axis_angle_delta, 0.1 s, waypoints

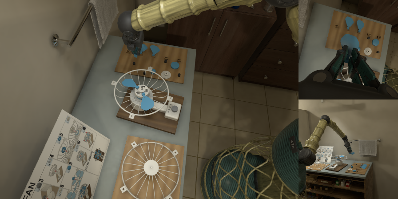R 862 -368 232, -3 -38 -93, -100 9 0, 13. Base. Camera 721 311 939, 5 -50 -86, -99 -16 4

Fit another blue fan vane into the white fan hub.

position: -3.9 8.5 4.2; rotation: 0.00 0.63 -0.78 0.6; gripper: 0.0
base: 0.0 0.0 0.0
